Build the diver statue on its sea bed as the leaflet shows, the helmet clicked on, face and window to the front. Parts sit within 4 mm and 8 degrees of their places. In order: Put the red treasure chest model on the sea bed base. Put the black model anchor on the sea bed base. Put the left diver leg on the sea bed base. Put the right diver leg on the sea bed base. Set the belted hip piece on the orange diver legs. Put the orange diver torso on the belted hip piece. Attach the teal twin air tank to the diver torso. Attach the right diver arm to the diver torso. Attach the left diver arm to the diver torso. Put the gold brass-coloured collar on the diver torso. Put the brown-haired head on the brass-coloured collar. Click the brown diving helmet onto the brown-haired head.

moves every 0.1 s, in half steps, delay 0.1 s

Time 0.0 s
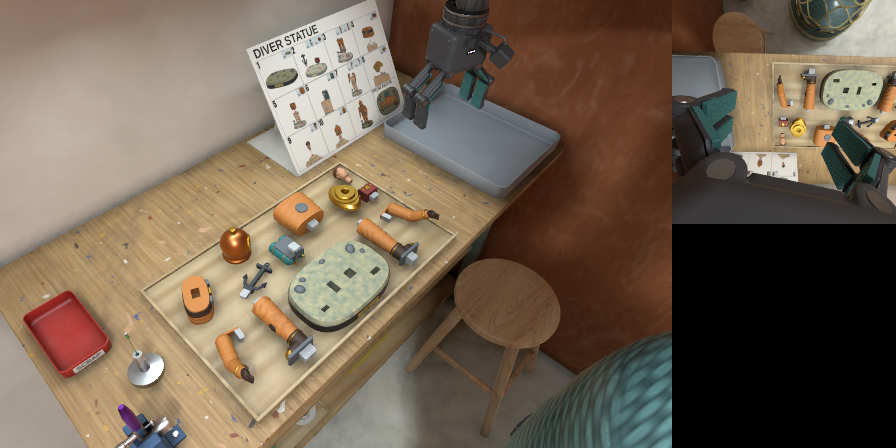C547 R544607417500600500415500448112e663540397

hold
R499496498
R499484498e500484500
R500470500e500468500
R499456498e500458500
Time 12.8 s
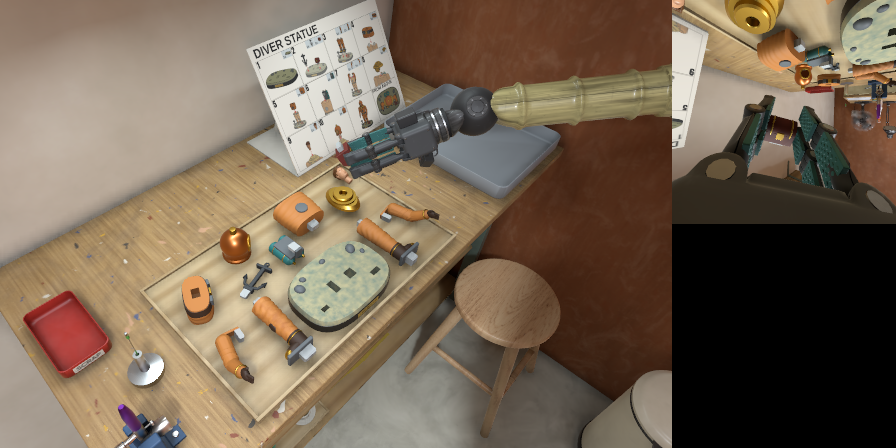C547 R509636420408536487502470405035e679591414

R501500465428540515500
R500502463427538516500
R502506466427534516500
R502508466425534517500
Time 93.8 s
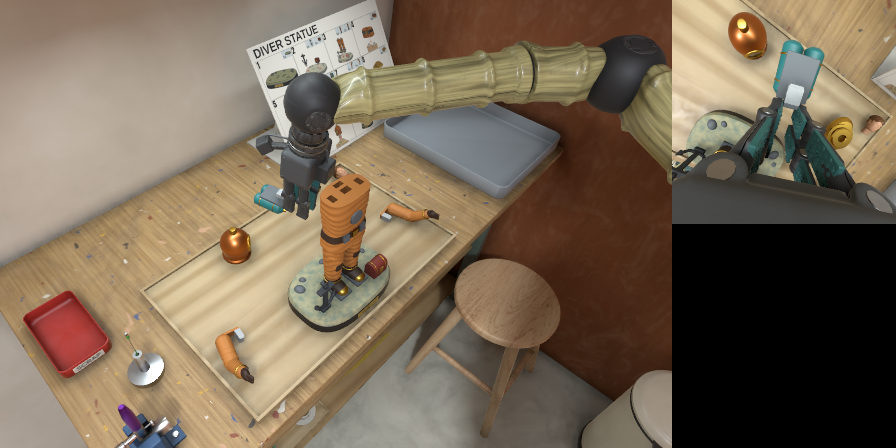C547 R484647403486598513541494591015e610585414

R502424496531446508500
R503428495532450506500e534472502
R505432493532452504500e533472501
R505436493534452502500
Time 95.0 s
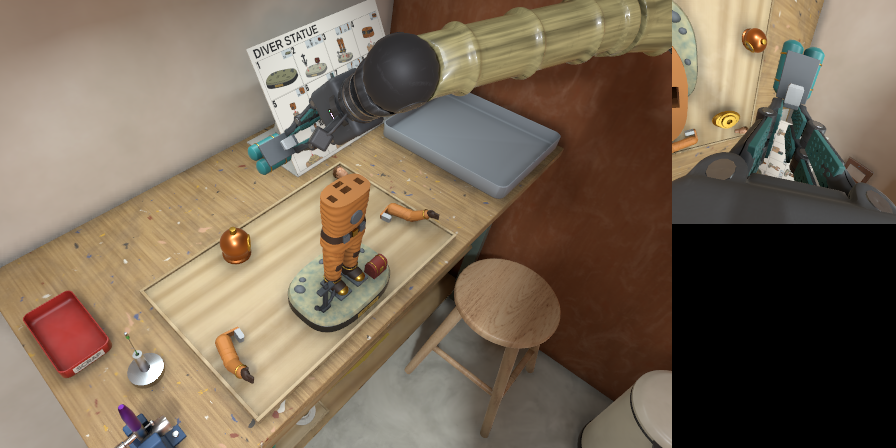C547 R488605397449570549448429547015e630562412

R513462478549466489500
R513466478550468488500
R511470480550472488500e515476493
R511476480552474487500e512478492
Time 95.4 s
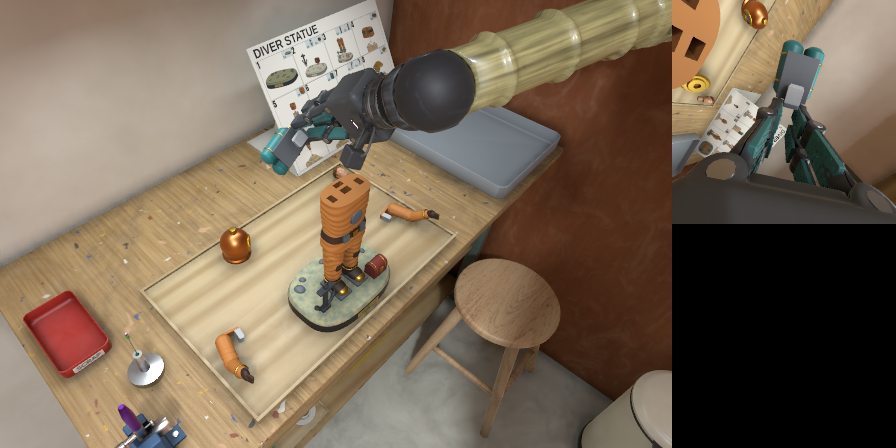C547 R491597393439554558435424503015e635555410

R513480481553476485500e508476491
R511484480553478485500
R513488478555480484500
R513494478555484484500
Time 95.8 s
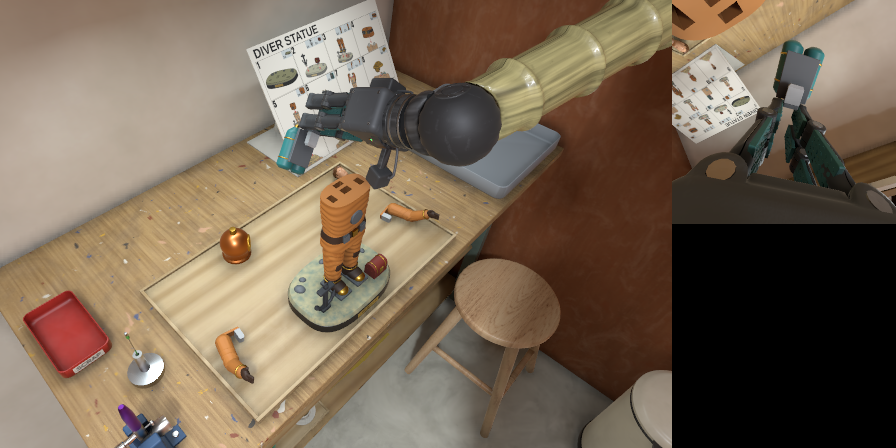C547 R494593389433537564431439462015e636550408

R511498480556486483500e488474486
R510502481556490483500e481476487
R511510482555492481500e477476486
R510518481548494485500
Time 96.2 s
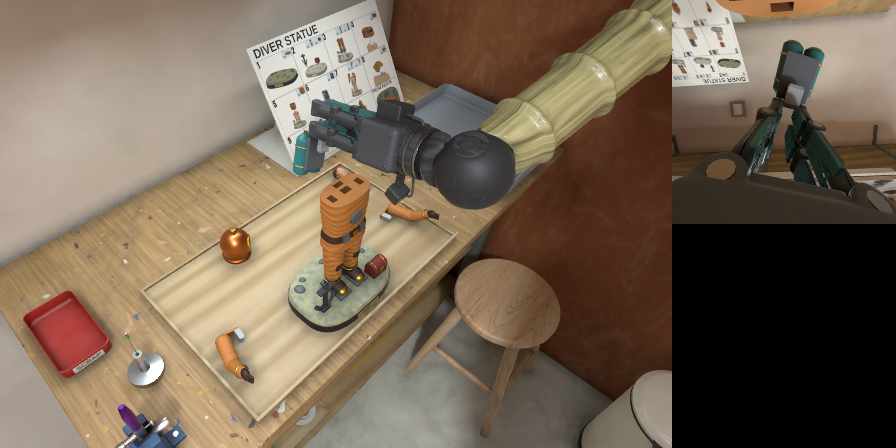C547 R496592385429520568430466437015e634544405

R511526482538496488500
R512536484523498493500
R512538487
R509532489
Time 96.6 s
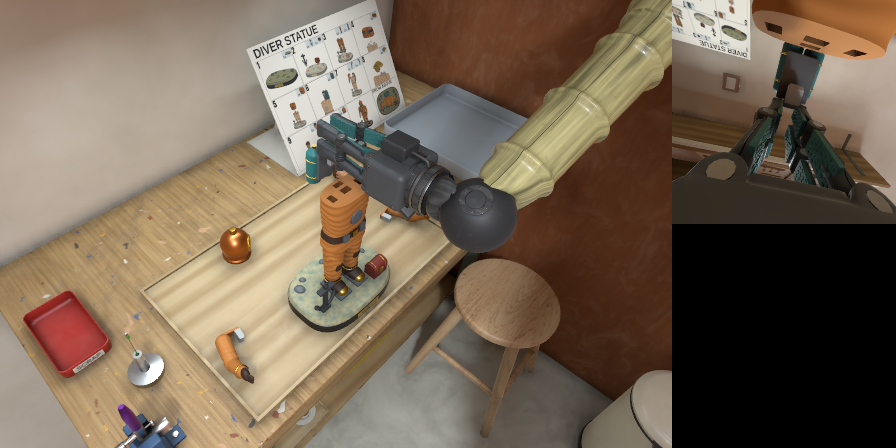C547 R499598381427504568431496427015e629541403

R505522493
R503510497502500499500
hold
hold
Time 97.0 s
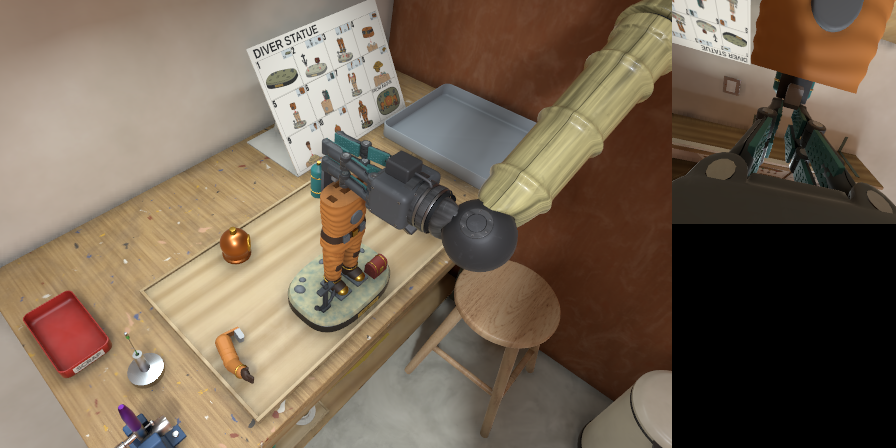C547 R500603380427504569431497427015e627543404

hold
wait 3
R500500497e496508501
R500504494500502500500
R500506494
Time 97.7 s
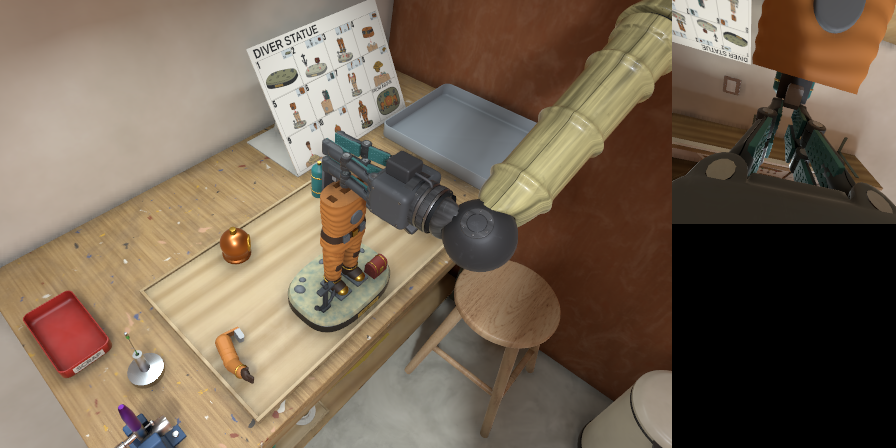C547 R500603380427504569431498427015e627543404

R499508496
R499510498
R500510500
R500510500
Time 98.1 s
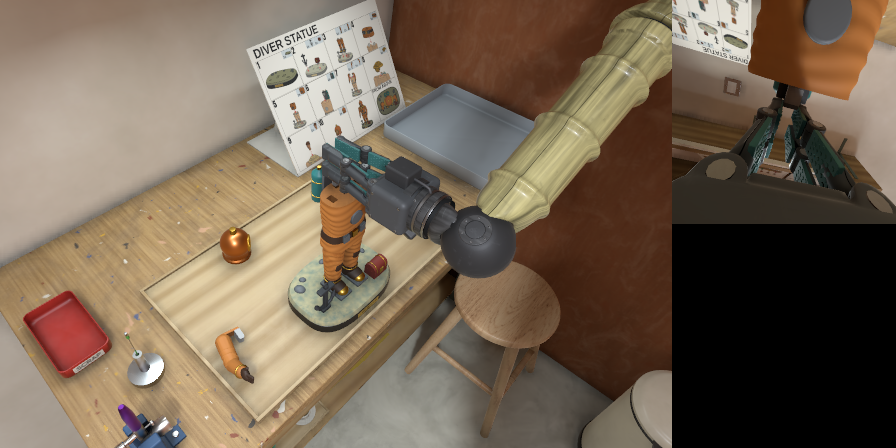C547 R500605379428504569431498428015e625544404

R500510500
R499510498
R499508498
R499510498
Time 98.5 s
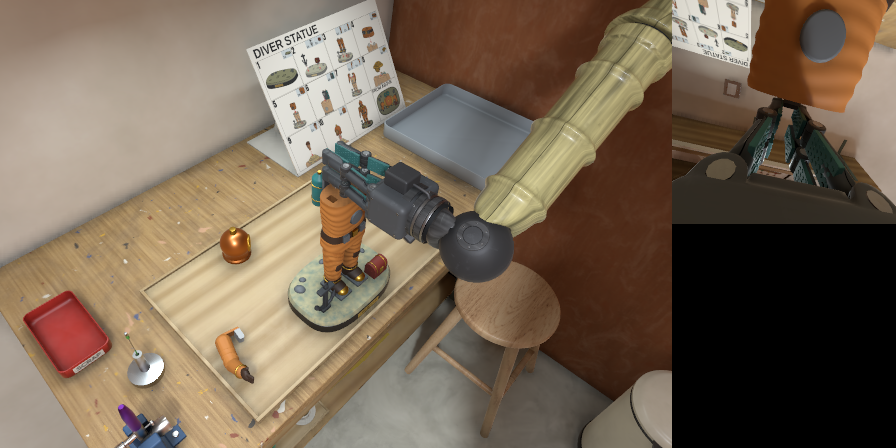C547 R501607379428504569431498428015e624545405

R500510500
R500510500
R500510500
R500508497
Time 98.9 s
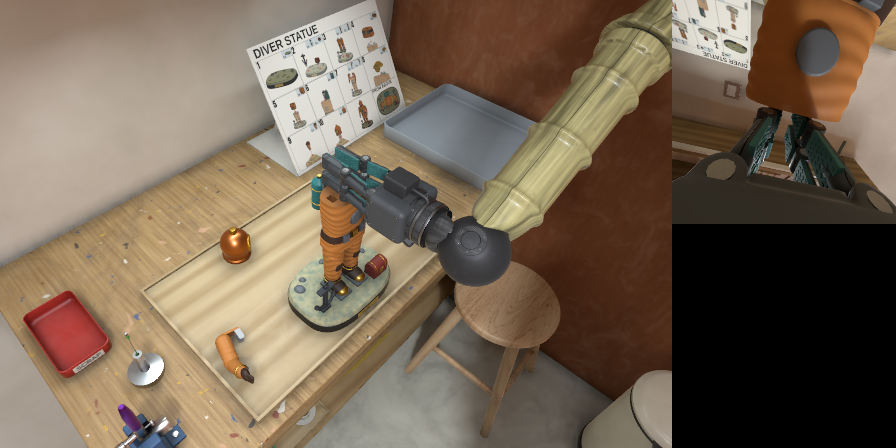C547 R500609379428504569431498428015e623546405

hold
hold
hold
R500500500500500500500
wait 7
R500500500500500500513
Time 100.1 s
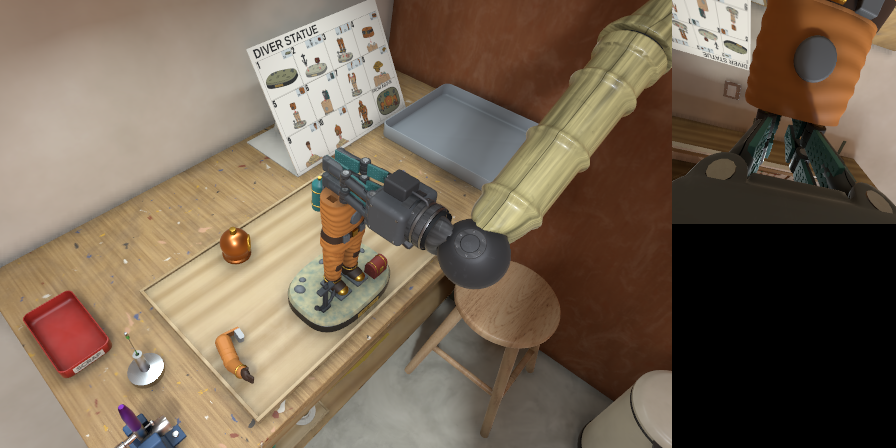C547 R501610379428504569431498428015e622547405

hold
hold
hold
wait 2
R503492495499500498500
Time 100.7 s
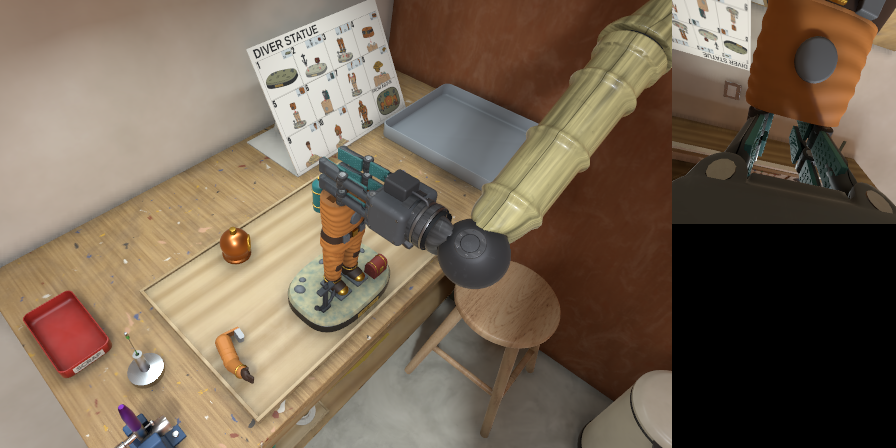C547 R501610379428504569431498428028e622547405

R505484488498500494500
R504472478490502485500
R500464466480504477500e514456480
R486470457471506467500e501462480
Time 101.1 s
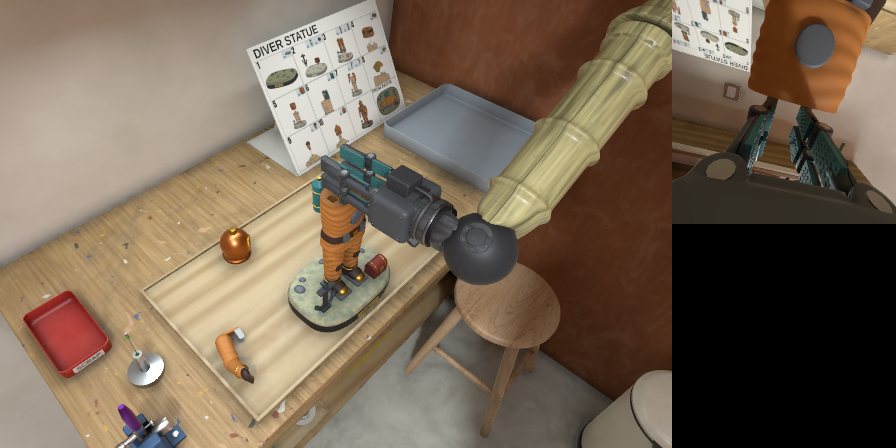C547 R501607377429510569430499428028e624543403

R469484453466506458503e479460473
R448504447461506452500e449458465
R433520439457504450500e423466461
R422540432457504450500e396488463
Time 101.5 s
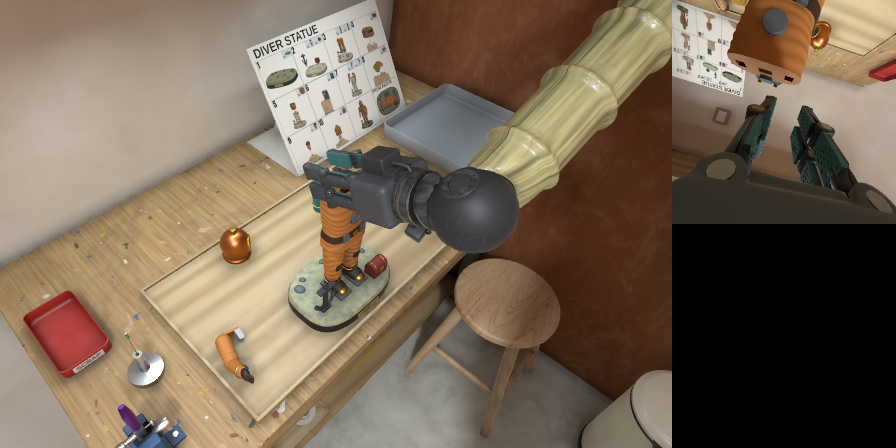C547 R497603369437540567428502431031e619534397

R416556430457504450500e379514468
R414572432457504450500e370540470
R414582432455504452500e369562471
R421592434455504452500e370580473
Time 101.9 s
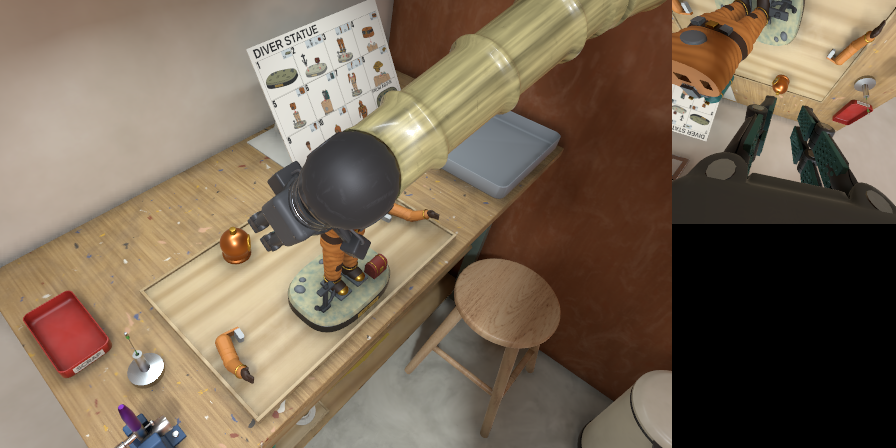C547 R478615352466582547427509432031e594536390

R428598435454504453500e376598473
R445604439455502454500
R463606442455502454500
R485596455462502462500
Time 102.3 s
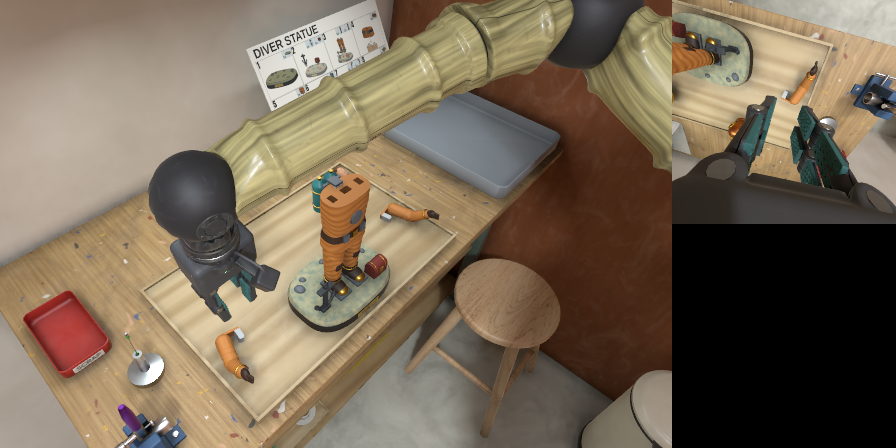C547 R462636338501599516429512431031e567556384

R500588466471502470500
R507564478483502483500
R508538491492500494500
R506516498
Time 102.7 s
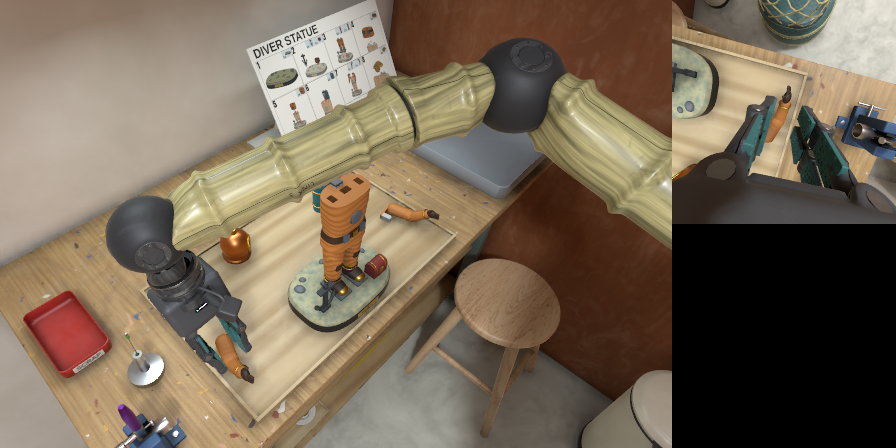C547 R461654330524597493431512429031e555575381

hold
hold
hold
hold
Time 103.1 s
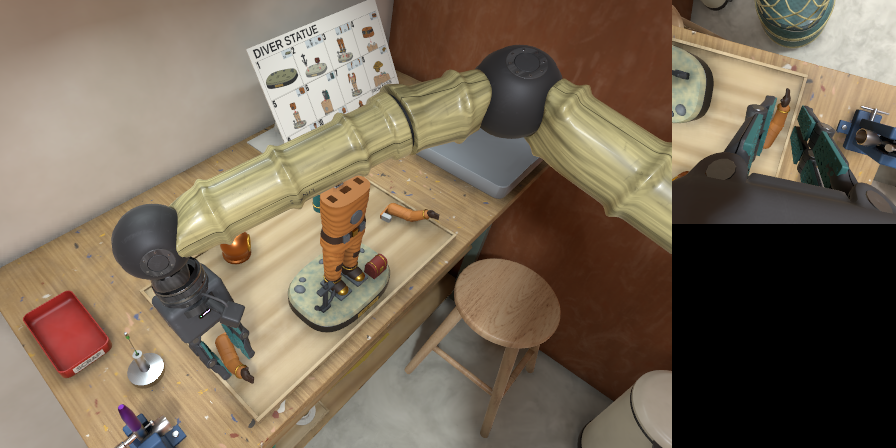C547 R461656330525597492431512429031e555577381

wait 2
R502506499
R504514499500502500500
R509526498
R510534496
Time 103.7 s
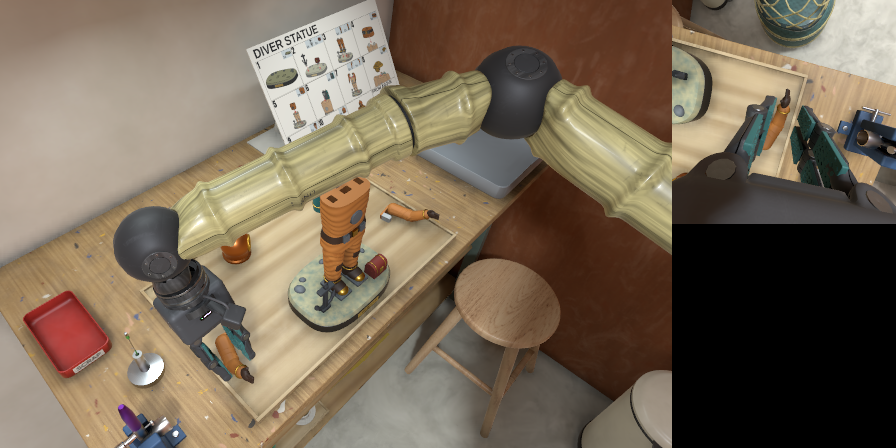C547 R462657330524597492430512429031e556577382

R510538496
R509536498
R506526498
R504514499
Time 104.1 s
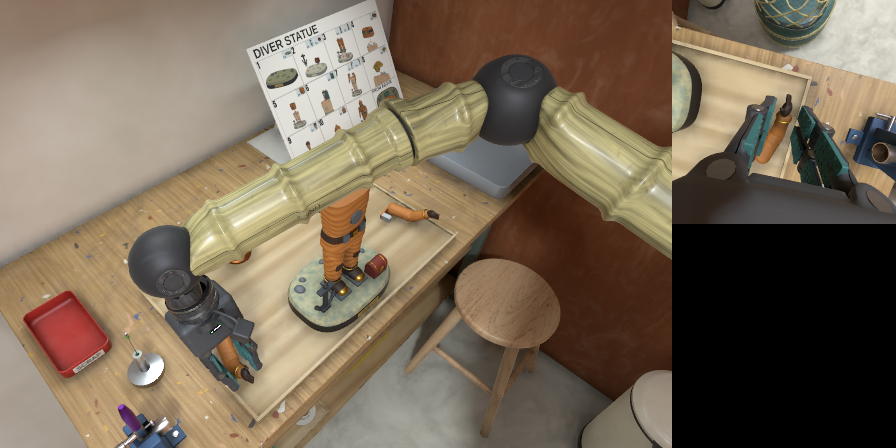C547 R464665329524597492430512429031e556581383

R502506499
hold
hold
R500498500500500500469
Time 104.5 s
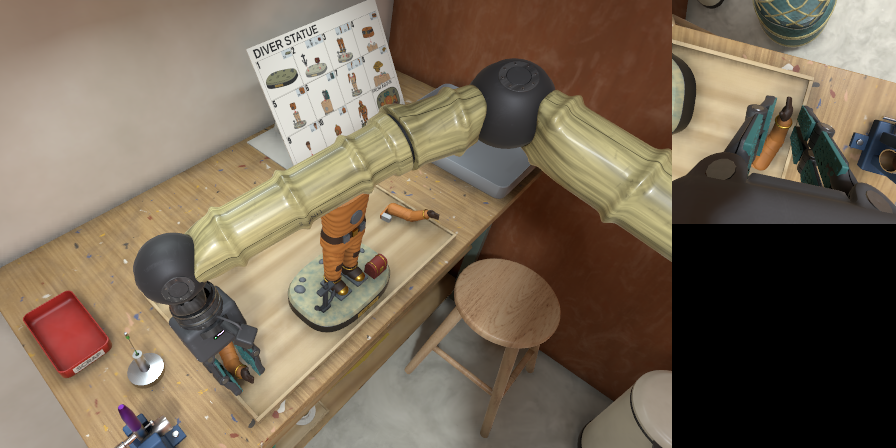C547 R464667329524597492430512429031e556582383

hold
hold
hold
hold
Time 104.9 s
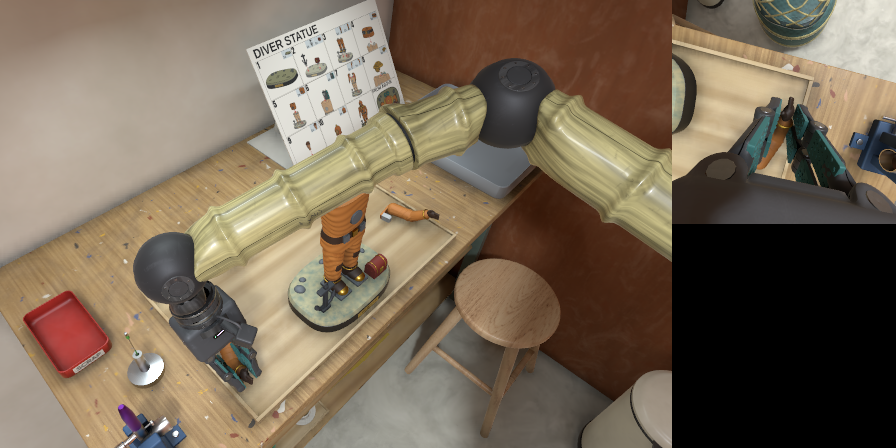C547 R464667329524597492430512429019e556582383

hold
R500490500
R502476499501500502500
R502458499507500505500
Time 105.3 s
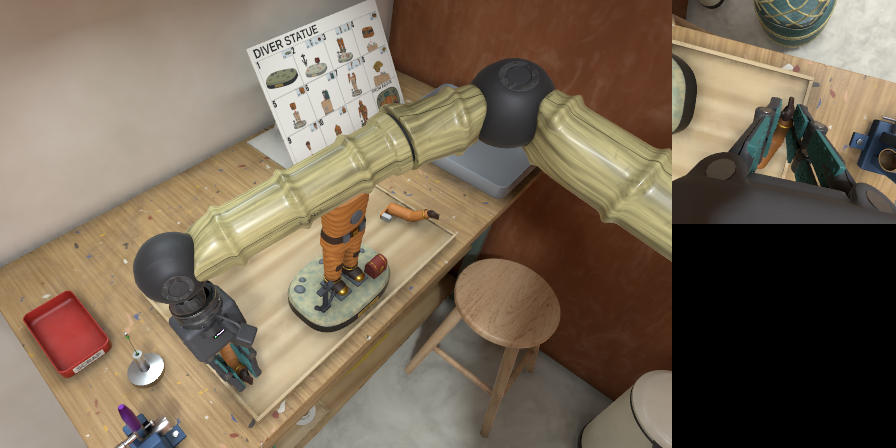C547 R464667329524597492430512429018e556582383

R502446499514500507500
R504440502526502512500
R510442505538502520500
R519440510546500526500
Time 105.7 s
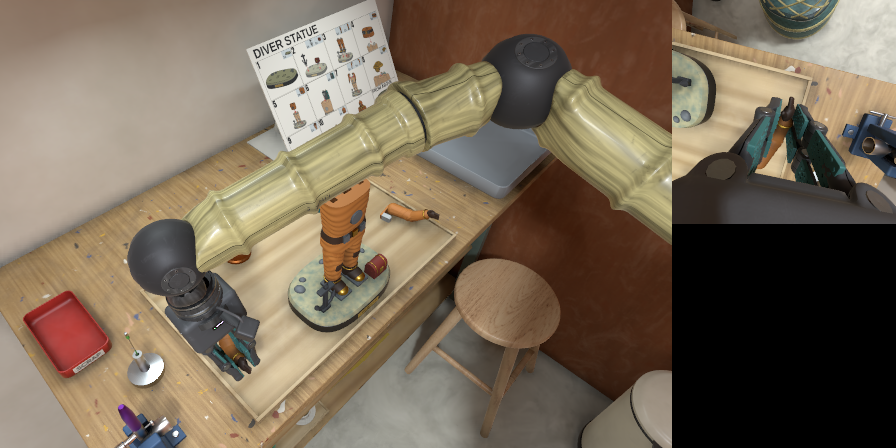C547 R465656330519598502429515431018e558571382

R529438518548500527500
R534436524549500529500
R541438528548500530500
R546440532548500530500
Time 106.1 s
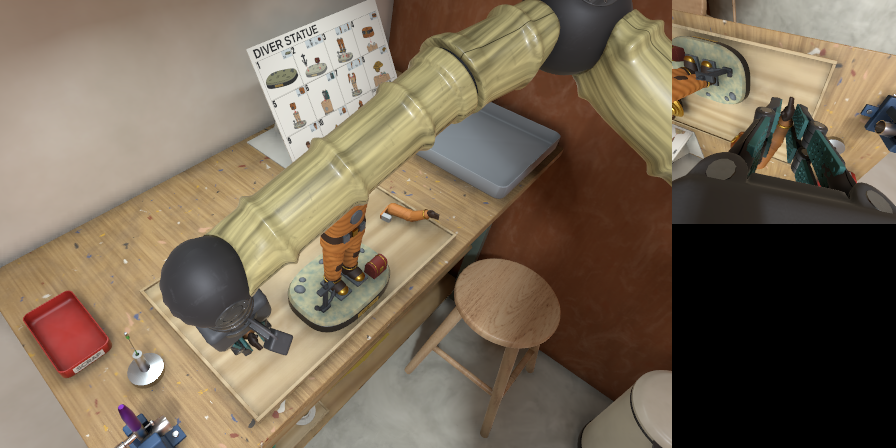C547 R470643333499593536425523438018e564549377

R549442535546500532500
R550446539547500533500e536426471
R550452542547500533500e530438474
R549460545546498534500
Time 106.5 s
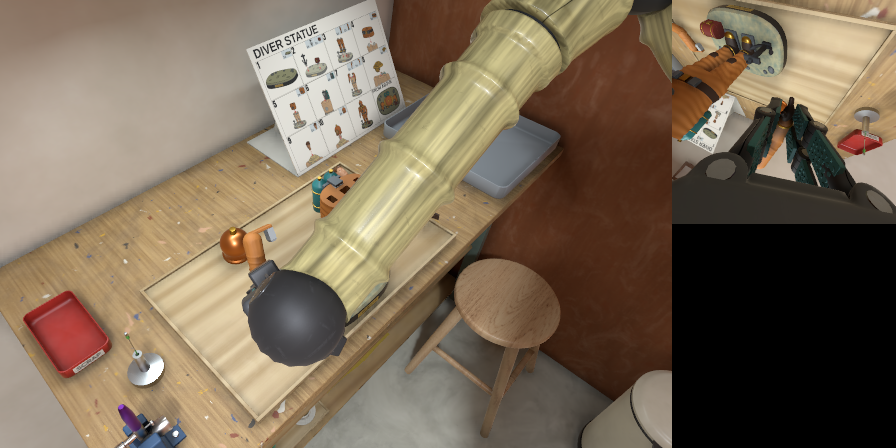C547 R479632340480576562420524445018e573530371

R546468547546498534500
R542480545545498533500
R537494542540496531500e483494478
R530510538531496523500
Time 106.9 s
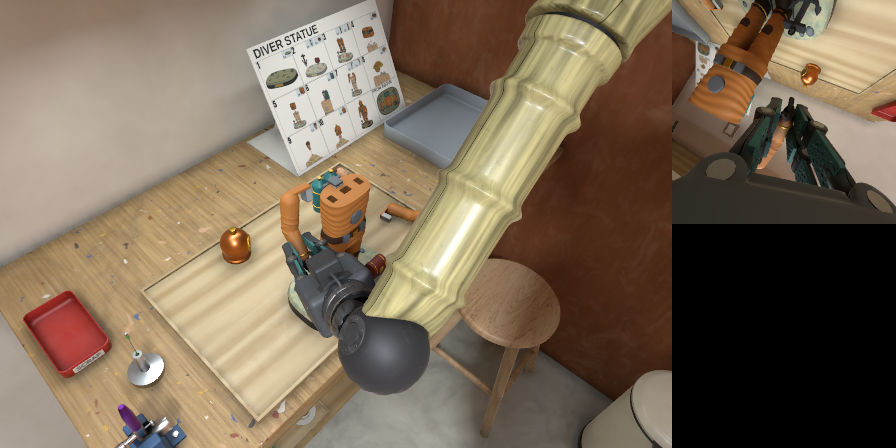C547 R491624351461539583415519451018e576521365

R523524530520498517500
R516524518
R509520508
R505510503502502499500
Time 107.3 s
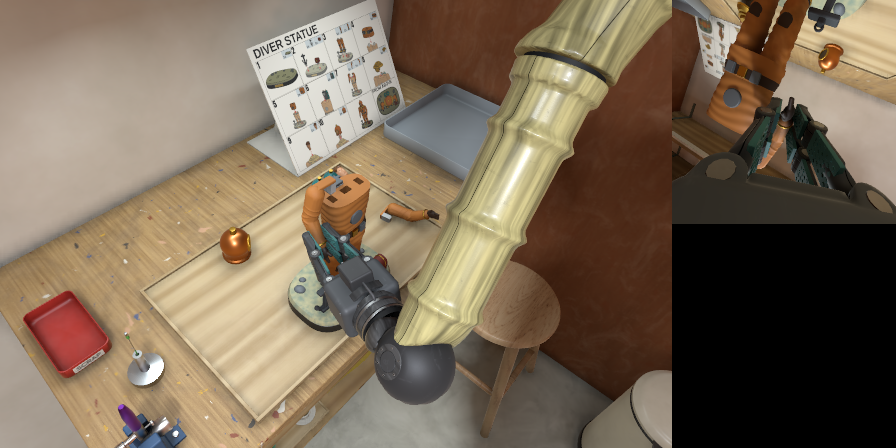C547 R496627357455520587414515452018e572523364

R501504502
hold
hold
hold
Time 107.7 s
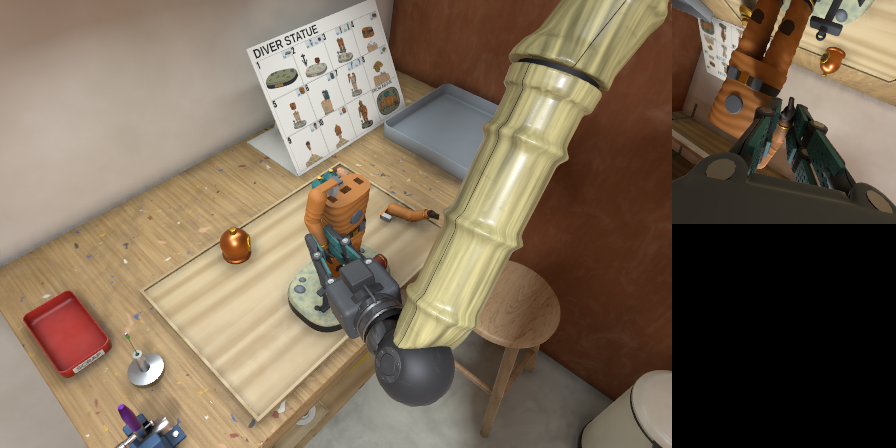C547 R496629358456520588413516453018e571524365

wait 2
R500500500
R501502502502498499500
R503504503503498497500
R503504503505498496500
R503506503
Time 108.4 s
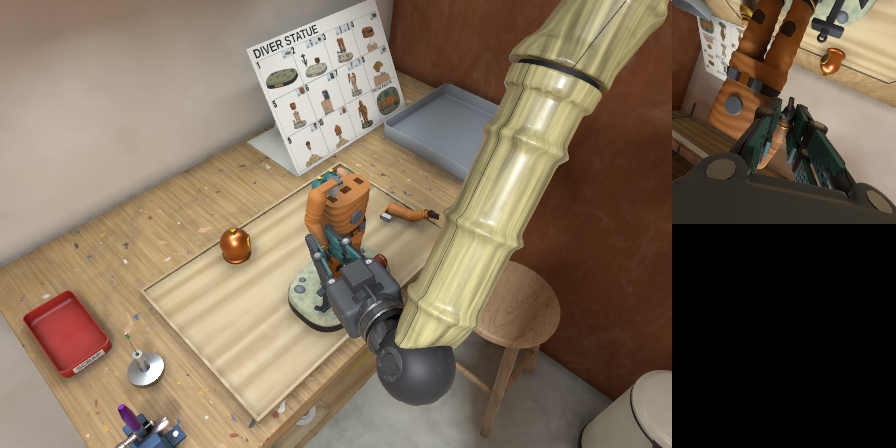C547 R497629358455519587414517452018e571524364

R501508502502500499500
R502512499
R502512499
R499510498
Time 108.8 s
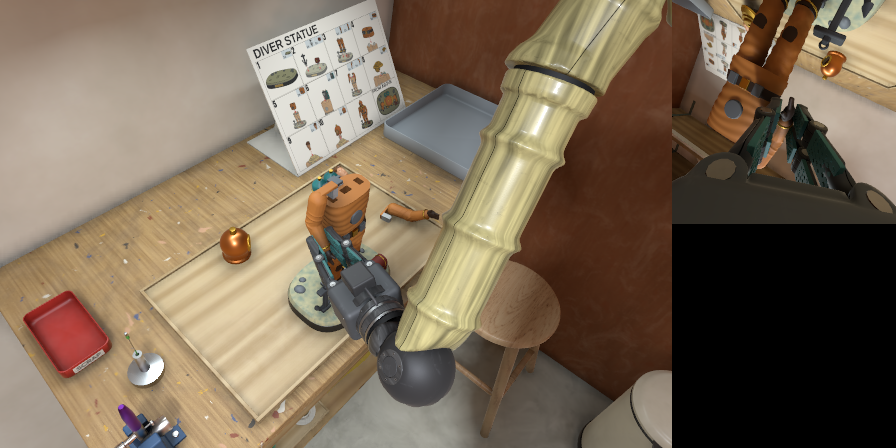C547 R497631359455519587414519452018e570525364

R500510500
R500512500
R500512500
R499510498
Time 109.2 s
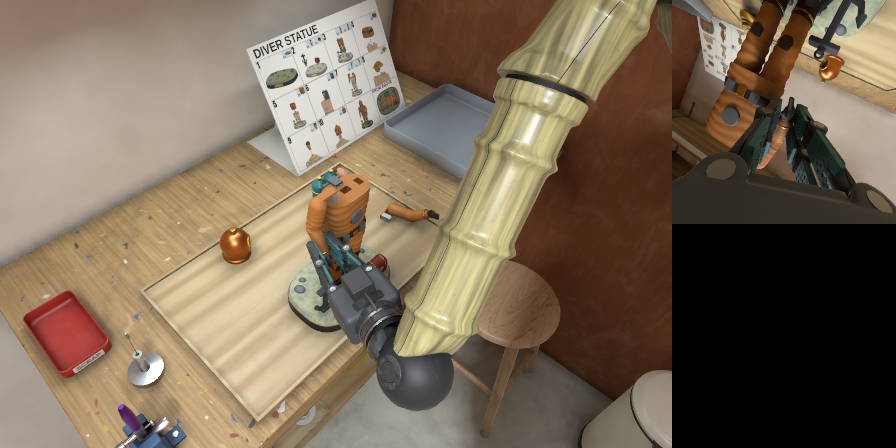C547 R497633359455519588414519452018e568527364

R502510499
R502512499
R500512500
R500508500
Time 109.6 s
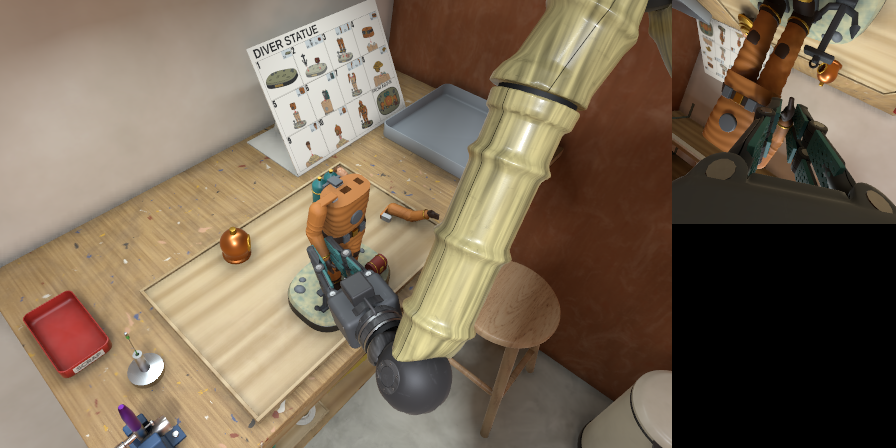C547 R497636358455519587414519452018e566528364

hold
R500500500500500500500
hold
hold
